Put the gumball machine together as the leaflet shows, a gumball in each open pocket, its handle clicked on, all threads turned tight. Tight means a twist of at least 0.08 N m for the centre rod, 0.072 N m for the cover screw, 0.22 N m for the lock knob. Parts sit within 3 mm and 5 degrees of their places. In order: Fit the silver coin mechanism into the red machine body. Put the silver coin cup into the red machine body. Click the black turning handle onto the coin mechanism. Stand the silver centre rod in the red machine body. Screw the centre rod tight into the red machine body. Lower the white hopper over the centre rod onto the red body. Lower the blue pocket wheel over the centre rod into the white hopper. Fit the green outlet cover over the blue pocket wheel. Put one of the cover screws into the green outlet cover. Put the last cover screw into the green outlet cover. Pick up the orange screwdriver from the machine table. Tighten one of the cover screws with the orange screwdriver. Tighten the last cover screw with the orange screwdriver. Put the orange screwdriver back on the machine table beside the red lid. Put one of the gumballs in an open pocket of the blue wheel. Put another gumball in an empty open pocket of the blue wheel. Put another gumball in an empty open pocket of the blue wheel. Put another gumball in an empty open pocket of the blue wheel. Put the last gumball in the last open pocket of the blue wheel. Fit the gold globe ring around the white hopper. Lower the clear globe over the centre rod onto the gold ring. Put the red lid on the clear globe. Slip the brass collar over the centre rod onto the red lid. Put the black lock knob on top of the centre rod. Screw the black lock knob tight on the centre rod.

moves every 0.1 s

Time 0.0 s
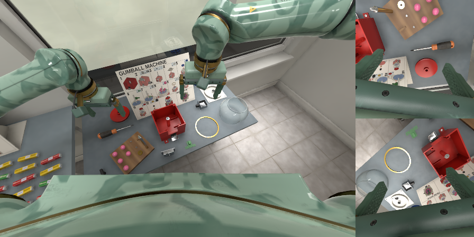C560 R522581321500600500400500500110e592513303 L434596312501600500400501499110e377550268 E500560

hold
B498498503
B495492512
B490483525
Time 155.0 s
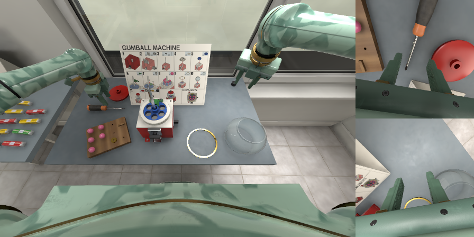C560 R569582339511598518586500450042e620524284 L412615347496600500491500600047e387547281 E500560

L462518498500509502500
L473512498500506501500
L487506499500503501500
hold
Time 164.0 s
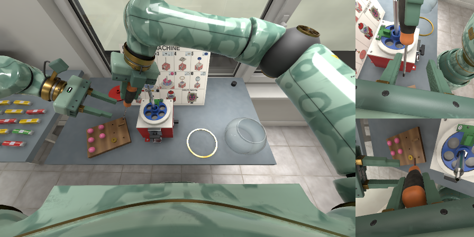C560 R463571313455589491583546533029e558530308 L449577307580560500500501400046e367531247 E500560

R508479527512469485500
R511483528512469485500
R513488528511469485500 L500499500
R515491528512469485500
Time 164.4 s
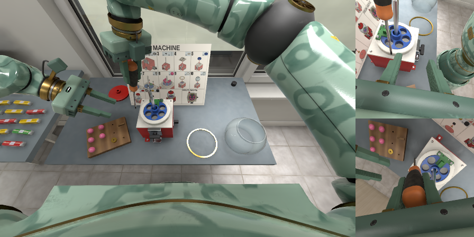C560 R467563324480597490566521572029e544521305 L449577307580560500499501400046e366531247 E500560

R514494525511473487500
R512496520509479489500
R508498513506487493500
R504499506503494497500
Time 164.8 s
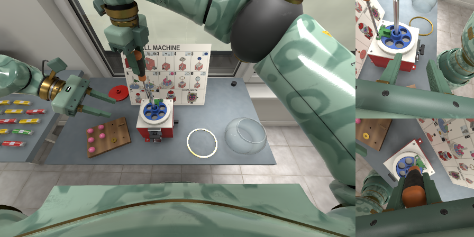C560 R472561334500600499536501593029e537519303 L448576307580560500499501400046e367531247 E500560

hold
hold
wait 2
R501500500
R501503500
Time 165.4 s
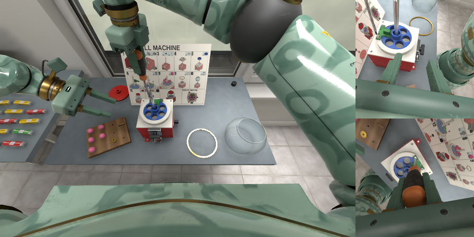C560 R473561334500600500535500594029e537519303 L448576307580560500499501400046e366531247 E500560

R502504500
R502505499
R502505499
R502505500
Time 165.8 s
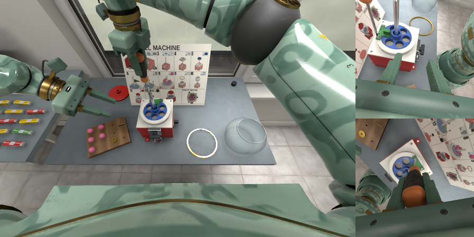C560 R473563334500600500535500594029e538520303 L448576307580560500499501400046e366531247 E500560

R501505500
R500505500
R500499500
hold
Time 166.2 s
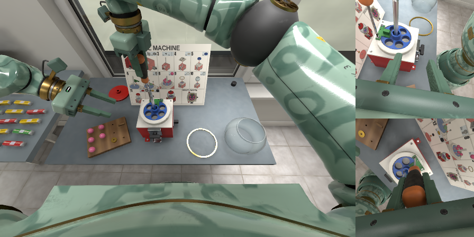C560 R473564334500600500535500594029e538521304 L448576307580560500499501400046e366531247 E500560

hold
hold
hold
hold
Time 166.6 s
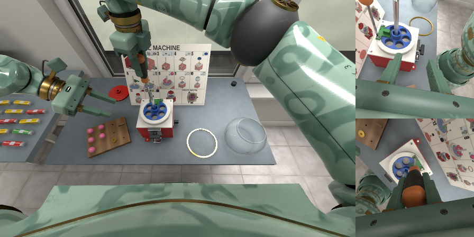C560 R473564334500600500535500594029e538521303 L448576307580560500499501400046e366531247 E500560

R501501500501507500500
R501502500501517500500
R501503500501533500500
R500503500500548500500
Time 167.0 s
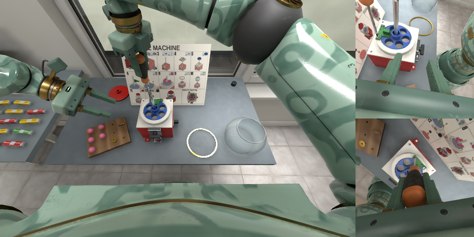C560 R473564334500600500557500582029e538520304 L448576307580560500499501400046e366531247 E500560

R500503500500556500500
R500503501500558499500
R501502500500558499500e500484496
R501502500500559499500
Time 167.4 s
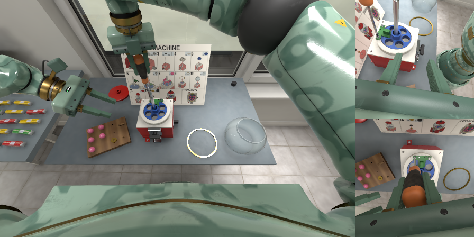C560 R473564334500600500597500526029e539514302 L448576307580560500499501400046e366531247 E500560

R501502500500558499500
R501502500500558499500
R501502500500558499500e499498499
R501502500500558499500e499504501
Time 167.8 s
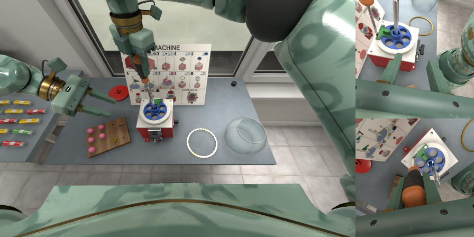C560 R473564334499600500578501437029e539510301 L448576307580560500499501400046e367531247 E500560

R501502500500559499500
R501502500500558499500e500500499
R501502499500559499500e498503501
R502502500499558499500
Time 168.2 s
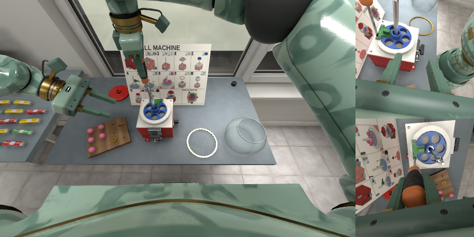C560 R473564334499600501505501400029e539510301 L448576307580560500499501400046e367531247 E500560

R502502500499558499500e500498498
R501502499500559499500e498502500
R501502499500558499500e499504501
R501502500499557500500
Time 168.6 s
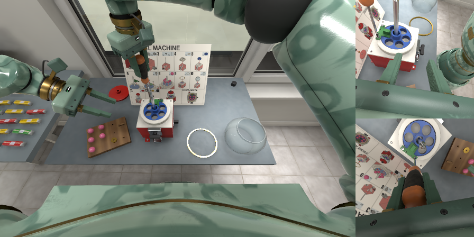C560 R473564334500600501430501429029e539510301 L448576307580560500499501400046e366531247 E500560

R501502500499558500500e499501500
R501502499500559499500e500503500
R500502499500559499500e499503500
R501502500500554500500
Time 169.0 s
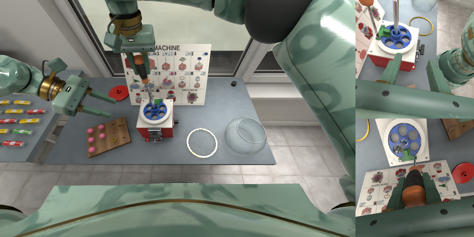C560 R473564334500600501400500494029e539510301 L448576307580560500499501400046e366531247 E500560

R501502500500535500500
R501502499500514500500
hold
hold
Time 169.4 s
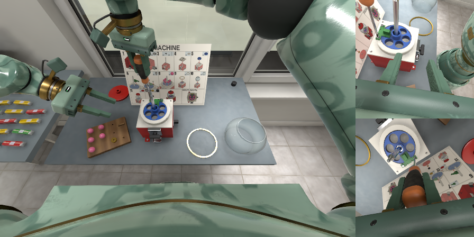C560 R473564334499600501406499535029e539508301 L448576307580560500499501400046e366531247 E500560

R500499500500493499500
R500496500500483499500
R501495500500466499500
R501496499500452500500
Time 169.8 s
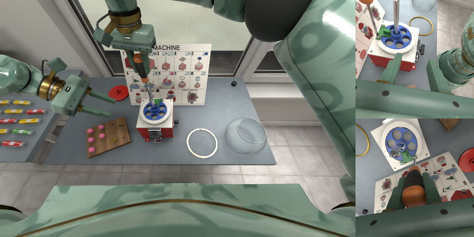C560 R474563334500600500401500511029e538509301 L448576307580560500499501400046e367531246 E500560

R501499499500444500500
R500500500501443500500
R500499500501442499500
R500499500500442499500
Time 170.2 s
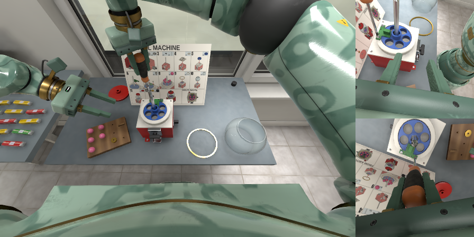C560 R474563334500600501424501435029e539516303 L448576307580560500499501400046e366531246 E500560

R500499499500442499500
R500500499500441500500
R500499500501442500500
R500499500501442500500
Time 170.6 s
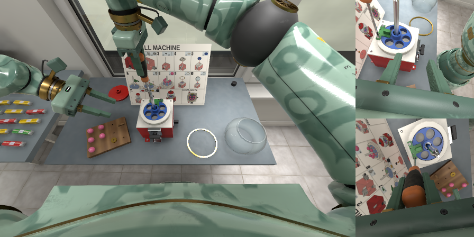C560 R474563334500600500498500400029e538522303 L448576307580560500499501400046e366531247 E500560

R500499500501443499500
R500500499500443499500
R500500499500442500500
R500500500501442500500e499506500
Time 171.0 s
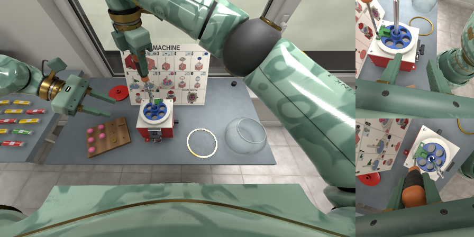C560 R474563334500600500572500431029e536528303 L448576307580560500499501400046e367531247 E500560

R500499500501442500500e500498500
R500499499501443499500e500497500
R500499499500443500500e500500500
R500500499500442500500e499500501
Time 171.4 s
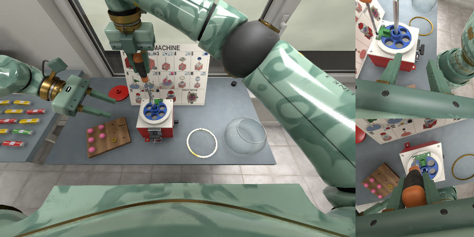C560 R473563334500600501600500507029e536528303 L448576307580560500499501400046e366531247 E500560

R501499500500443500500e501499500
R501499499501442500500e501500501
R500499499501443500500e501502500
R500500499500448499500e501499499
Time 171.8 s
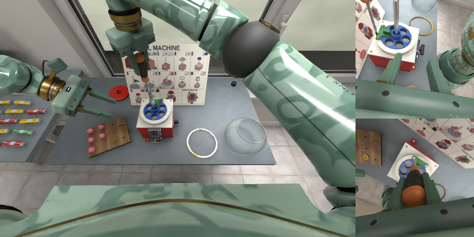C560 R473563334500600501562499578029e536528303 L448577307580560500499501400046e366531247 E500560

R500503500500472499500
R500506500500502500500
R500505499500530501500
R500504500500548501500
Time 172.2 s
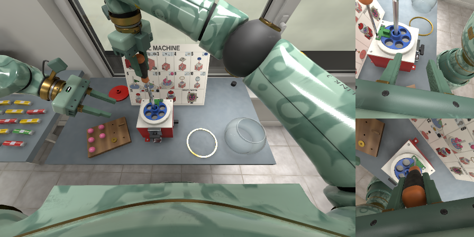C560 R473564334500600501550499587029e537527304 L448577307580560500499501400046e366531247 E500560

R500505500499557501500
R500505500499559501500
R500505500500559500500
R500505500500559500500
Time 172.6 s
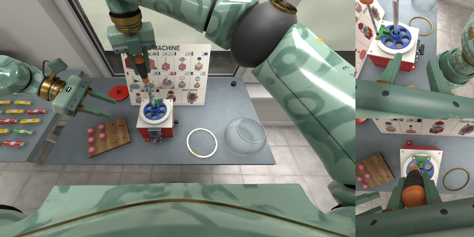C560 R474564334500600501597500526029e538521304 L448577307580560500499501400046e366531247 E500560

R500505501500559500500
R500505501500559500500
R500505501500560500500
R500505500500560500500
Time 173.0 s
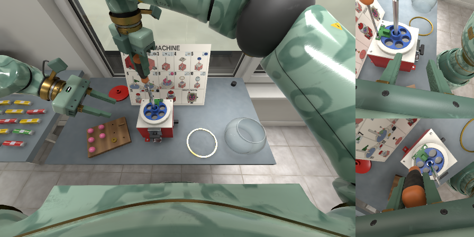C560 R473564334500600500578500437029e538515303 L448577307580560500499501400046e366531247 E500560

R501505500500559500500
R501505500500559500500
R501505501500559499500
R500505501500560499500e498496498
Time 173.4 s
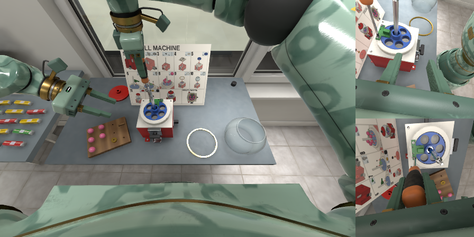C560 R473564334499600500506500400029e539510302 L448577307580560500499501400046e366531247 E500560

R500505500500559499500e499501500
R501505500500559499500e499500500
R501505500500559499500e500502500
R501505500500560499500e499501500
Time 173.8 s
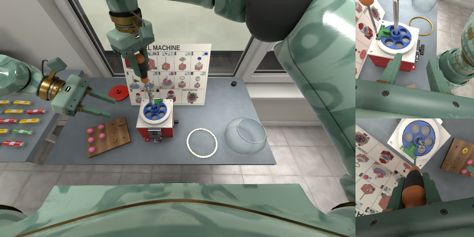C560 R473564334499600500430499428029e539509301 L448576307580560500499501400046e366531247 E500560

R501505500500559499500e499501500
R502505500500559499500e500503501
R502505500499559499500e500504501
R502505500499555499500e499502500
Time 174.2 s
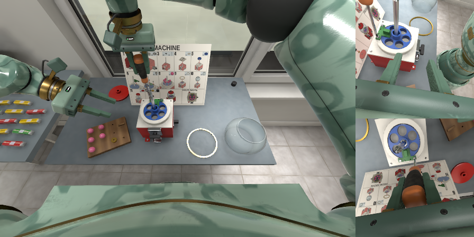C560 R473563334499600501400499494029e539509301 L448576307580560500499501400046e367531247 E500560

R501505500499536499500e496499499
Re497500499
R501505499500503498500
hold
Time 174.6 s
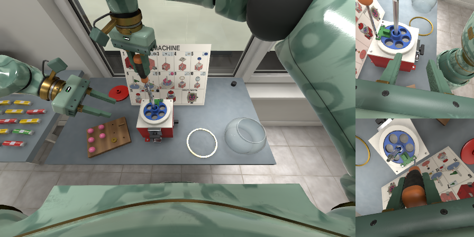C560 R473564334499600501406499535029e539509301 L448576307580560500499501400046e366531247 E500560

hold
R502501499499493499500
R502498498499484499500
R502497498500467499500
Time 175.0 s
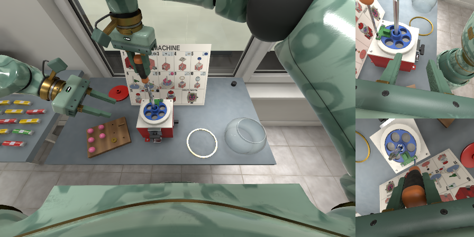C560 R474564334500600500403500525029e539509301 L448577307580560500499501400046e366531247 E500560

R501497499501452499500
R501499499501444499500
R501500500500443500500
R501499501500442500500
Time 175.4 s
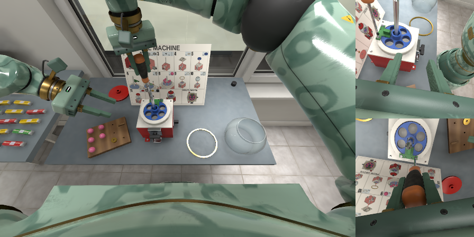C560 R474563334500600501412500453029e540515303 L448576307580560500499501400046e367531247 E500560

R501499501500442500500
R500499501501442499500
R500500501501443499500
R500500501501442500500
